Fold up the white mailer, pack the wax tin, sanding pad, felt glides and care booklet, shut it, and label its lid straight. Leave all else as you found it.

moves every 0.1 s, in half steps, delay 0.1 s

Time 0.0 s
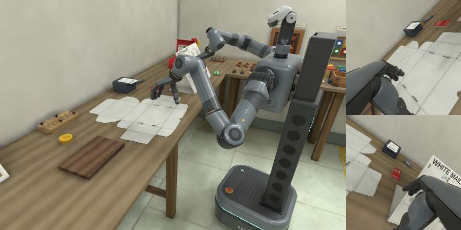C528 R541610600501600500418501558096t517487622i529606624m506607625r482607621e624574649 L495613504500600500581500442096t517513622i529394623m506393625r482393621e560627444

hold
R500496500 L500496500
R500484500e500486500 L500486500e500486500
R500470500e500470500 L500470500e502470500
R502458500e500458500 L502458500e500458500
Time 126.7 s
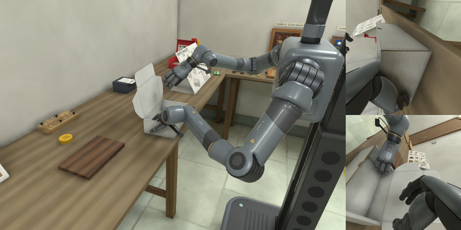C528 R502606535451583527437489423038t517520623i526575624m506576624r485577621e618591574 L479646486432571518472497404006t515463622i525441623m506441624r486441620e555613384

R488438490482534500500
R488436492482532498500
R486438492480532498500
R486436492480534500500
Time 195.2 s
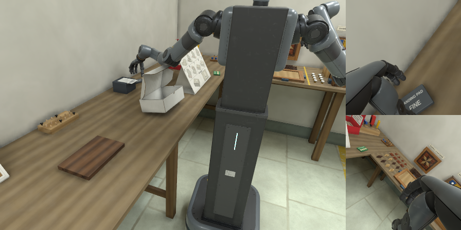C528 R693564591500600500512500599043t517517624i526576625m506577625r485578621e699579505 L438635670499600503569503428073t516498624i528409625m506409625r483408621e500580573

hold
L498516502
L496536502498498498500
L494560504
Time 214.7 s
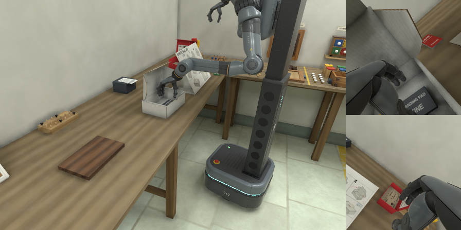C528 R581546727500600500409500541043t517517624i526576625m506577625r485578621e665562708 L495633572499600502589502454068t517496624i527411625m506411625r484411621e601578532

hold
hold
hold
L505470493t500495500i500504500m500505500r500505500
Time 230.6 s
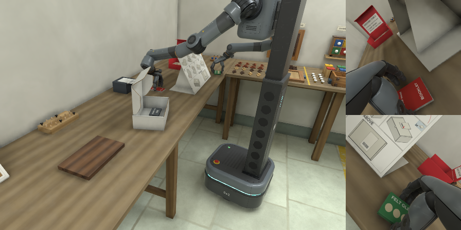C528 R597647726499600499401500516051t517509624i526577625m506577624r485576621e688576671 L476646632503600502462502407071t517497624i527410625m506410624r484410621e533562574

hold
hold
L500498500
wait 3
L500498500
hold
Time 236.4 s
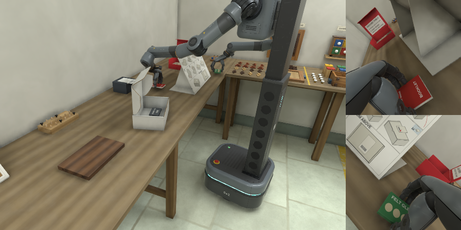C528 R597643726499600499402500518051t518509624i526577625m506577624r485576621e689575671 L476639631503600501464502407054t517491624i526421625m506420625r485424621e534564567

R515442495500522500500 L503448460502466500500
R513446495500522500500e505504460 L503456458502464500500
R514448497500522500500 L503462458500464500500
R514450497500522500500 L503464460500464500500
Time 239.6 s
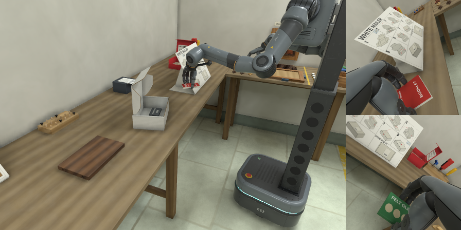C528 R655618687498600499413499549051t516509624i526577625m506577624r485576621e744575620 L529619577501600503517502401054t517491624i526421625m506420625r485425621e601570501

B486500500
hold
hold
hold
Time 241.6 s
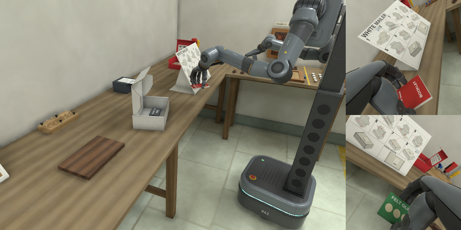C528 R639617664498600499417499556051t517509624i526577625m506577624r485576621e739581609 L543618573500600502539501408054t517491623i526421625m506420625r485425621e617574493

R426496435500506502500e469512526 L531496499498478500500
R426496435500508502500e461512529 L531496499500478500500
R428498434500508502500e453512529 L531496499500478500500
R428498436500506502500e448510532 L530496497498478500500
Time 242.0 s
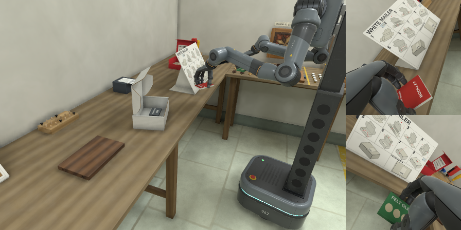C528 R623617649498600500420498560051t517509624i526577625m506577624r485576621e731583614 L550617573500600501554501416054t517491623i526421625m506420625r485425621e626577492

R431498438498506500500e442508536 L528494498498480500500
R441496446498506500500e445506531 L525494501500482500500
R454496459500504502500e455504520 L518498500500486498500
R470498474500502502500e471502515 L512500499498492498500
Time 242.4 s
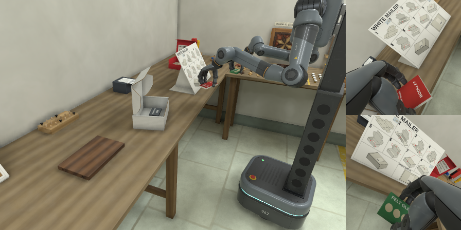C528 R609616637497600500423498564051t517509624i526577625m506577624r485576621e719585621 L555616573500600501566501425054t517491623i526421625m506420625r485425621e635579494

R487500489e485500507
Re497500503 L502498500
hold
hold
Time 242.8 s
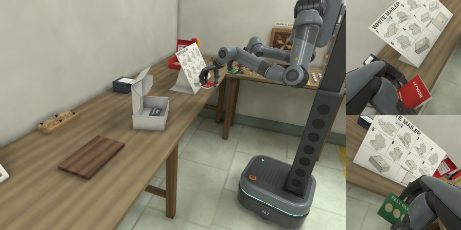C528 R607616634497600500424497564051t517509624i526577625m506577624r485576621e715586622 L556616572500600500568500426054t517491623i526421625m506420625r485425621e637580494

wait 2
R500500502
hold
R502500502
hold
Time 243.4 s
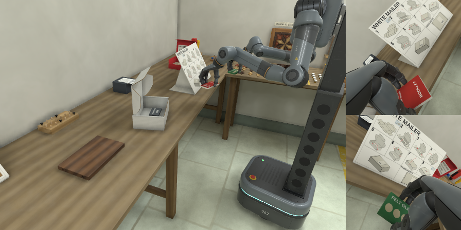C528 R607616635497600500423497564051t517509624i526577625m506577624r485576621e716586623 L556616572500600500568500426054t517491623i526421625m506420625r485425621e637580494

R500500500
hold
B500500504
B500500511
B500500520
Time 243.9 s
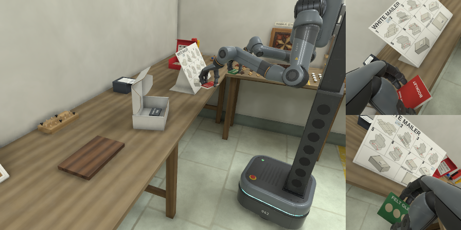C528 R607616635497600500423497564051t517509624i526577625m506577624r485576621e716586623 L556616572500600500568500426054t517491623i526421625m506420625r485425621e637580494

B499500529
L500500498502498500500t502494501m500503499 B499500537
B499500545
R500500498 B499500551
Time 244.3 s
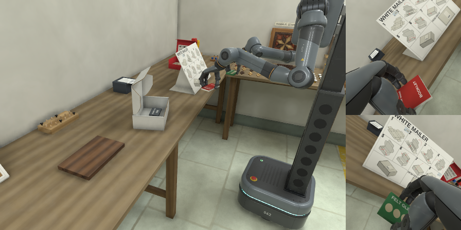C528 R601616627497600500418497558051t517509624i526577625m506577624r485576621e711586624 L556616561500600500574500432054t517491623i526421625m506420625r485425621e642580490

L500500498 B499500557
B499500563
R500498498 Lt499494499m500502499r500501500 B499500568
B499500573
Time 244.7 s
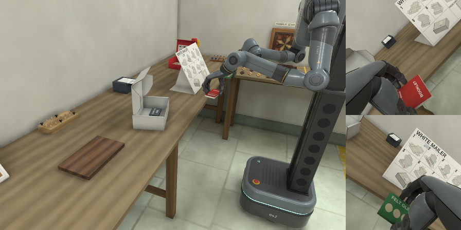C528 R591616610497600499410497543051t517509624i526577625m506577624r485576621e699586626 L558616537500600500584500446054t518491624i526421625m506421625r485425621e655580482

B499500576
R500500500 B499500580
B499500581
B498500583
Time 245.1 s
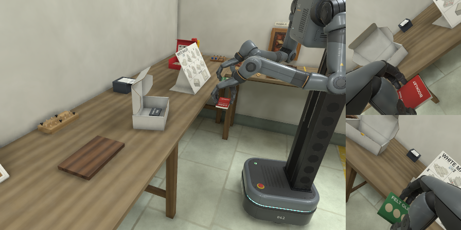C528 R583616589497600499403497524051t517509624i526577625m506577624r485576621e684586625 L565616511500600501593500464054t517491623i526421625m506421624r485425621e674580475

Lt500495500i500503500m500502501r500501499 B498500583
L503498499t500496500i500503500m500502501r500501499 B499500582
L500500500t500496501i500504500m500503501r500502500 B500500482
R499500502 Lt500496500i500504500m500505500r500502500
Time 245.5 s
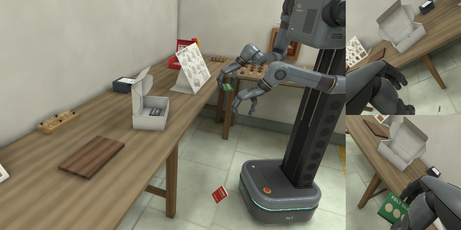C528 R579616561497600498400497500051t517509624i526577625m506577624r485576621e668586621 L581616480500600501599500488044t517485623i526425625m506423624r485426621e696580473

L493498512t500496500i500502500
Lt500499500m500501500r500501500
R502498496 L504500495t500495500i500503500m500501500
hold
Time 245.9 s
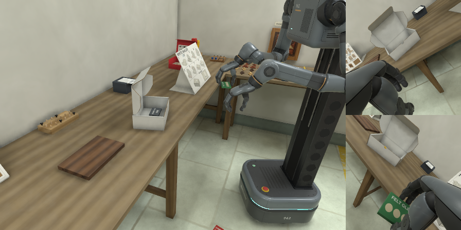C528 R579617570497600497400498507051t517509624i526577625m506577624r485576621e675586623 L575616490500600500598500481035t517480623i526429625m506428625r485428621e687580473

hold
Lt500496499i500501499m500502499
hold
Lm500502500
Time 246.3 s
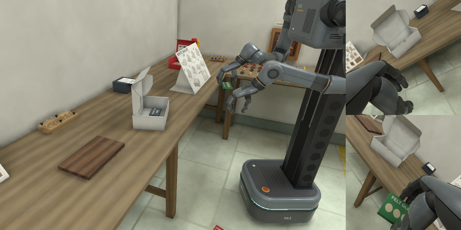C528 R580616567497600498400497506051t517509624i526577625m506577624r485576621e674586623 L577617487500600501598500482029t517476623i525432625m506429624r485429621e688580473

Lt500499500 B500500500
hold
hold
hold
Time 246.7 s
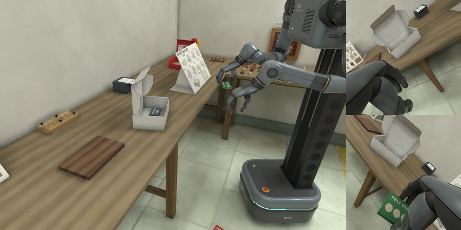C528 R580616567497600498400497506051t517509624i526577625m506577624r485576621e674586623 L577617487500600501598500482026t517473623i525432624m506431624r485429621e688580473

hold
hold
Lt500505501i501493502m500497500r500502500
Lt499517503i501484503m500487502r501514493
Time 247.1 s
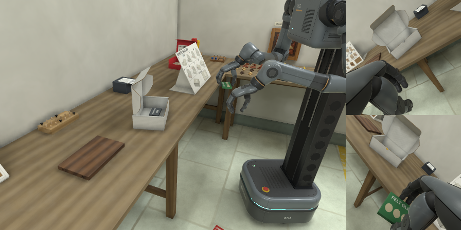C528 R579616568497600498400497506051t517509624i526577625m506577624r485576621e674586623 L577616488500600500598500482026t517473623i525432624m506431624r485429621e688580473

Lt500526502i503471501m500474502r502526476
Lt500534498i503472498m500470500r502527457
Lm500478499r501517456
Lm500486498r500506473
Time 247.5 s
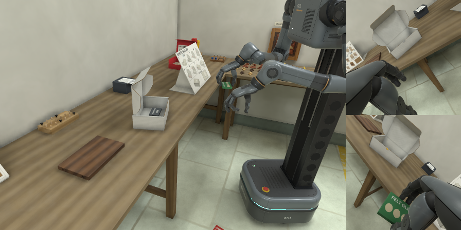C528 R579616568497600498400497506051t517509624i526577625m506577624r485576621e674586623 L577616487500600501598500482075t517498625i528405626m506407627r487455597e688580473

Lt500506498i500497500m500493499r500501487
Lr500500495
Li500499500
R500504500 L500504500i500498499
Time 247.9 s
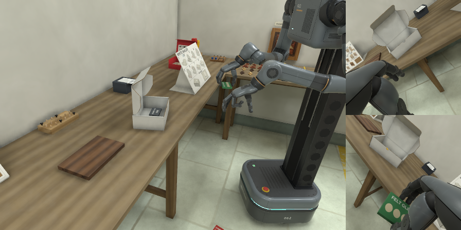C528 R580616567497600498400497506051t517509624i526577625m506577624r485576621e674586623 L577617487500600501598500482096t517513622i529396624m506393625r487460568e688580473

R500510500e500510500 L500510500e500510500
R500516500e500520500 L500518500e500520500
R500522500e500526500 L500522500i500499500e500526500
R500528500e500530500 L500528500e500530500
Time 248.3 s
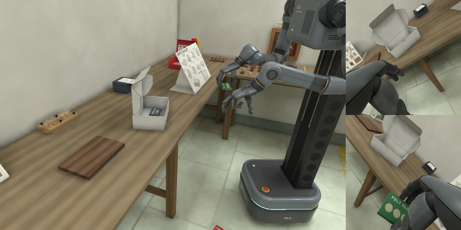C528 R580618568497600498400497506051t517509624i526577625m506577624r485576621e674588623 L577619487500600501598500482096t517513622i529394623m506393625r487460567e688582473

R500536500e500536500 L500536500e500536500
R500542500e500540500 L500542500e500540500
R500546500e502540501 L500546500e502540501
R500550500e502540501 L500550500e502540501
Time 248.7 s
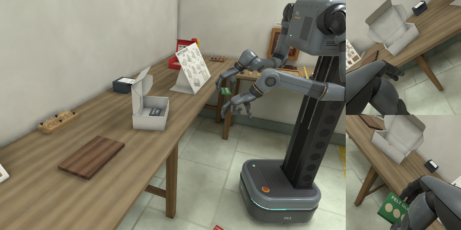C528 R579626568497600498400497506051t517509624i526577625m506577624r485576621e674595623 L577627487500600501598500482096t517513622i529394623m506393625r487460567e688590473

R500546500e502540501 L502546501e502540501
R502540501e500540500 L500540500e500540500
R502538501e500540500 L500536500e500540500
R500540500e500540500 L500538500e500540500
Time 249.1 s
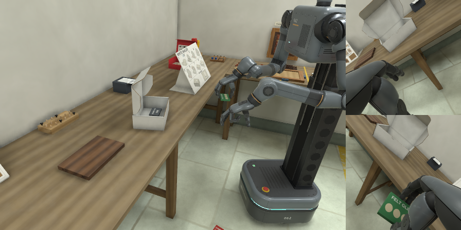C528 R579636567497600498400497506051t517509624i526577625m506577624r485576621e674604623 L577637487500600501598500482096t517513622i529394623m506393625r487460567e688598473

R500540500e500540500 L500540500e500540500
R500538500e500540500 L500538500e500540500
R500538500e500540500 L500540500e500540500
R500538500e500540500 L500538500e500540500
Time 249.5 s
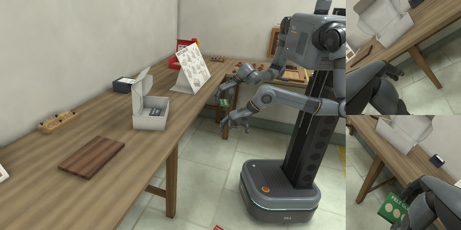C528 R580645568497600498400497506051t517509624i526577625m506577624r485576621e674613623 L577646487500600501598500482096t517513622i529394623m506393625r487460567e688607473

R500540500e500540500 L500540500e500540500
R500540500e500540500 L500540500e500540500
R500540500e500540500 L500540500e500540500
R500538500e500540500 L500538500e500540500
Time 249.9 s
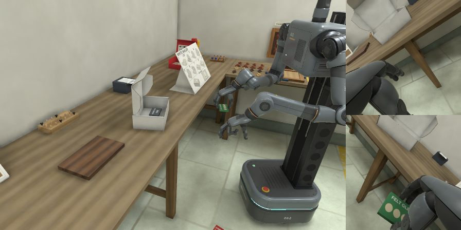C528 R579654568497600498400497506051t517509624i526577625m506577624r485576621e674622623 L577655487500600501598500482096t517513622i529394623m506393625r487460567e688616473

R500538500e500540500 L500538500e500540500
R500538500e500540500 L500538500e500540500
R500542500e500540500 L500540500e500540500
R500540500e500540500 L500540500e500540500
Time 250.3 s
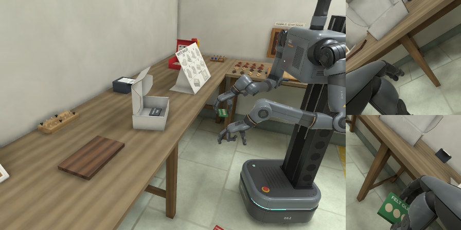C528 R579663567497600498400497506051t517509624i526577625m506577624r485576621e674631623 L577663487500600501598500482096t517513622i529394623m506393625r487460567e688625474

R500538500e500540500 L500540500e500540500
R500538500e500540500 L502538501e500540500
R500538500e500540500 L502538501e500540500
R500542500e500540500 L500542500e500540500
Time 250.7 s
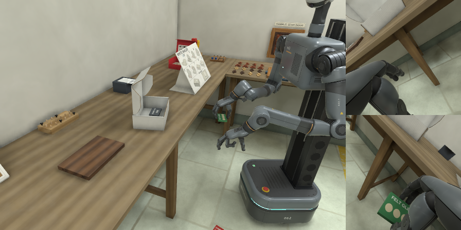C528 R579670567497600498400497506051t517509624i526577625m506577624r485576621e674640623 L577671487500600501598500482096t517513622i529394623m506393625r487460567e688634474

R500540500e500540500 L500542500e498540499
R500538500e500540500 L499538502e498540499
R502540501e500540500 L500538500e500540500
R502542501e500540500 L500540500e500540500
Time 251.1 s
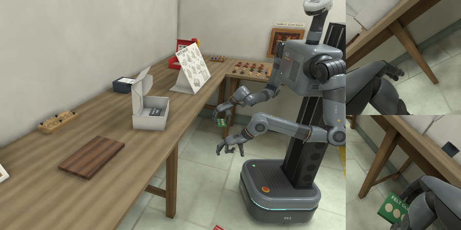C528 R579680567497600498400497506051t517509624i526577625m506577624r485576621e674648623 L577681487500600501598500482096t517513622i529394623m506393625r487460567e688643473

R500538500e500540500 L500540500e500540500
R500538500e500540500 L500538500e500540500
R500538500e500540500 L500538500e500540500
R500540500e500540500 L500540500e500540500
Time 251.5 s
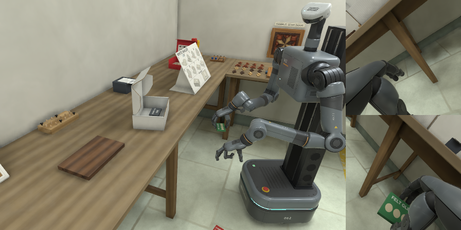C528 R580688567497600498400497506051t517509624i526577625m506577624r485576621e674657623 L577689487500600501598500482096t517513622i529394623m506393625r487460567e688651473

R500538500e500540500 L500540500e500540500
R500540500e500540500 L500540500e500540500
R500540500e500540500 L500540500e500540500
R500540500e500540500 L500538500e500540500
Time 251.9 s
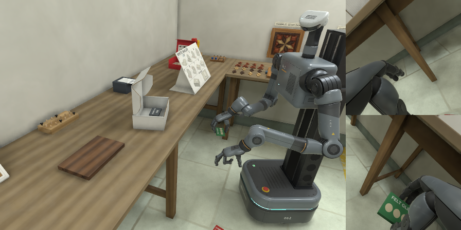C528 R580698567497600498400497506051t517509624i526577625m506577624r485576621e674666623 L577698487500600501598500482096t517513622i529394623m506393625r487460567e688660473

R500538500e500540500 L500538500e500540500
R500538500e500540500 L500538500e500540500
R500536500e500540500 L500536500e500540500
R500530500e498540499 L500530500e499540497
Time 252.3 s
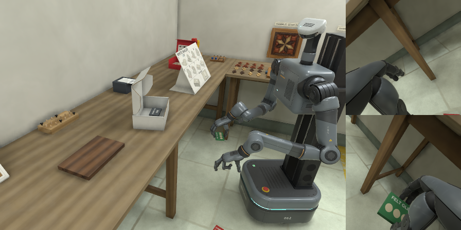C528 R580706568497600498400497506051t517509624i526577625m506577624r485576621e674675623 L577706487500600501598500482096t517513622i529394623m506393625r487460567e688669473

R500522500e498532499 L500522500e499532497
R500514500e498520499 L500514500e498520499
R500508500e500508500 L500508500e500508500
hold
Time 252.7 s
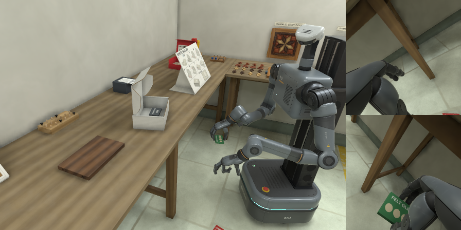C528 R580712567497600498400497506051t517509624i526577625m506577624r485576621e674682623 L577712487500600501598500482096t517513622i529394623m506393625r487460567e688676473

hold
hold
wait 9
R500504500 L500504500
R500510500e500510500 L500510500e500510500
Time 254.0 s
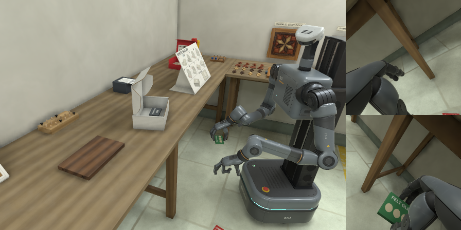C528 R580712568497600498400497506051t517509624i526577625m506577624r485576621e674682623 L577713487500600501598500482096t517513622i529394623m506393625r487460567e688676473

R500518500e500520500 L500518500e500520500
R500524500e500528500 L500524500e500528500
R500530500e500532500 L500530500e500532500
R500538500e500538500 L500538500e500538500
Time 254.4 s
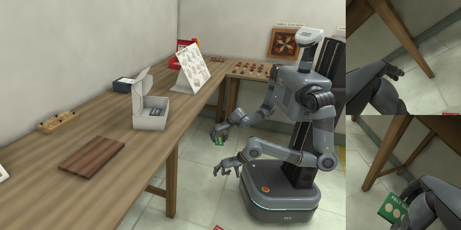C528 R580716568497600498400497506051t517509624i526577625m506577624r485576621e674686623 L577716487500600501598500482096t517513622i529394623m506393625r487460567e688680473

R500546500e500540500 L500546500e500540500
R500552500e502540501 L500552500e502542501
R500548500e502540501 L500548500e502540501
R500542500e500540500 L502542501e502540501
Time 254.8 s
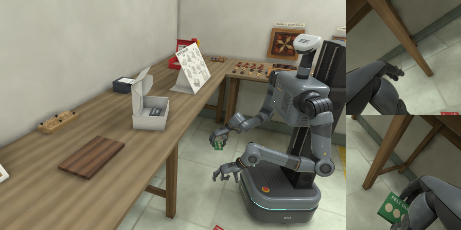C528 R579726567497600498400497506051t517509624i526577625m506577624r485576621e674694623 L577726487500600501598500482096t517513622i529394623m506393625r487460567e688688473

R500538500e500540500 L500538500e500540500
R500538500e500540500 L500540500e500540500
R500538500e500540500 L500538500e500540500
R500540500e500540500 L500538500e500540500
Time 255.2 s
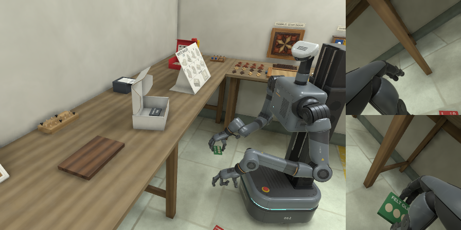C528 R579734567497600498400497506051t517509624i526577625m506577624r485576621e674703623 L577734487500600501598500482096t517513622i529394623m506393625r487460567e688697473

R500538500e500540500 L500538500e500540500
R500540500e500540500 L500540500e500540500
R500540500e500540500 L500540500e500540500
R502538501e500540500 L500538500e500540500
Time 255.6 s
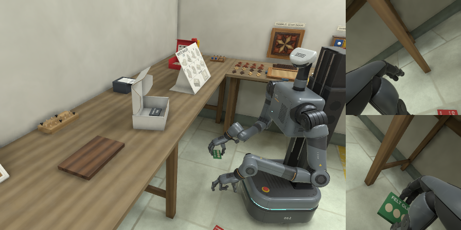C528 R579744567497600498400497506051t517509624i526577625m506577624r485576621e674712623 L577744487500600501598500482096t517513622i529394623m506393625r487460567e688706473

R502540501e500540500 L500540500e500540500
R500542500e500540500 L500540500e500540500
R500540500e500540500 L500540500e500540500
R500538500e500540500 L500538500e500540500
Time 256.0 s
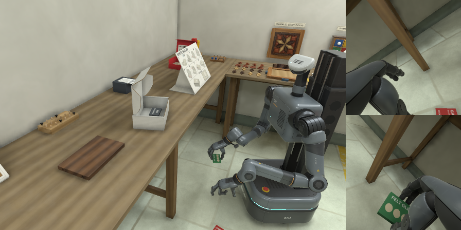C528 R580752568497600498400497506051t517509624i526577625m506577624r485576621e674721623 L577752487500600501598500482096t517513622i529394623m506393625r487460567e688715473

R500540500e500540500 L500542500e500540500
R500540500e500540500 L500540500e500540500
R500538500e500540500 L500538500e500540500
R500540500e500540500 L500540500e500540500
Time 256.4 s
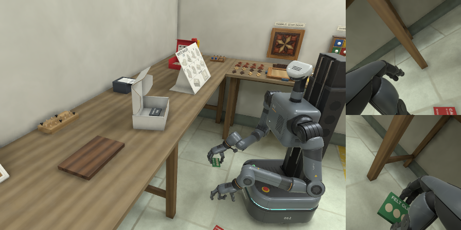C528 R580762568497600498400497506051t517509624i526577625m506577624r485576621e674729623 L577762487500600501598500482096t517513622i529394623m506393625r487460567e688724473

R500538500e500540500 L500538500e500540500
R500540500e500540500 L500540500e500540500
R500540500e500540500 L500540500e500540500
R500540500e500540500 L499540502e500540500
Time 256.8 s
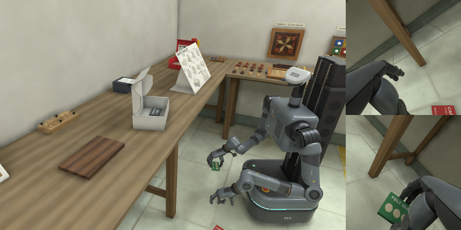C528 R580770568497600498400497506051t517509624i526577625m506577624r485576621e674738623 L577771487500600501598500482096t517513622i529394623m506393625r487460567e688733473

R500538500e500540500 L500538500e500540500
R500538500e500540500 L500538500e500540500
R500538500e500540500 L500538500e500540500
R500540500e500540500 L500540500e500540500
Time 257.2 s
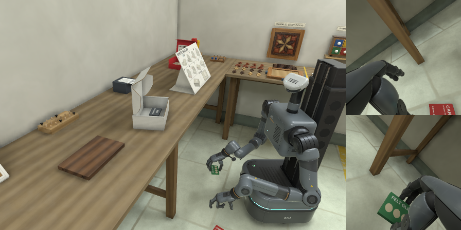C528 R580779568497600498400497506051t517509624i526577625m506577624r485576621e674747623 L577780487500600501598500482096t517513622i529394623m506393625r487460567e688741474

R500540500e500540500 L500540500e500540500
R500540500e500540500 L500540500e500540500
R500536500e500540500 L500536500e500540500
R500530500e498540499 L500530500e499540497
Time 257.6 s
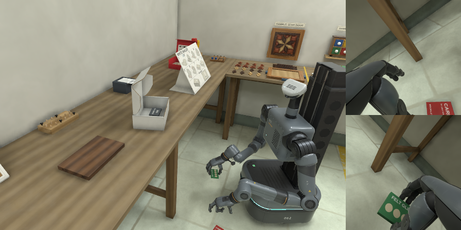C528 R580788568497600498400497506051t517509624i526577625m506577624r485576621e674756623 L577788487500600501598500482096t517513622i529394623m506393625r487460567e688750474

R500520500e498534499 L500522500e499532497
R500512500e498520499 L500512500e499518497
L500506500
hold
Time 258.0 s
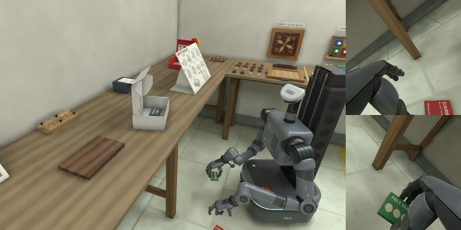C528 R580793568497600498400497506051t517509624i526577625m506577624r485576621e674763623 L577793487500600501598500482096t517513622i529394623m506393625r487460567e688757473

R500502500
hold
L500500500
hold
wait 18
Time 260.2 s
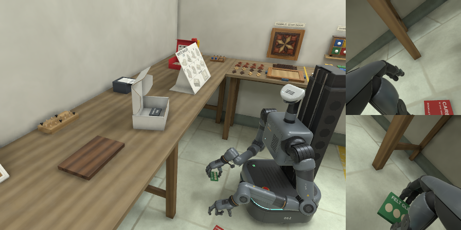C528 R580793568497600498400497506051t517509624i526577625m506577624r485576621e674763623 L577794487500600501598500482096t517513622i529394623m506393625r487460567e688757473

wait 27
L502504501500502500500t500497501
L502526505500516500500t500488502i499506501m500506500
L502550510502530501500i499511501m500512500
L504560511504538502500i499507501m500512500
L506560511502538501500t500496500i500505500m500505500
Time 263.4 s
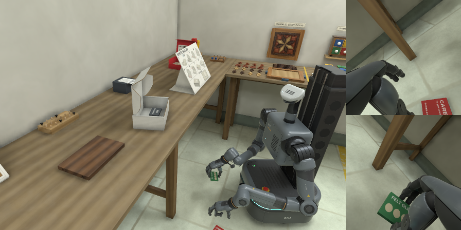C528 R580793568497600498400497506051t517509624i526577625m506577624r485576621e674763623 L577799489500600501596500471088t517504624i528400625m506399625r487460567e688756470

L504562511501536503500t500499500i500501500
L504564511501534503500t500489501i499507501m500504500r500500499
L503570508502526501500t500499500i500502500m500502500r500499500
L502576505502518501500t500492500i500504500m500504500r500500499
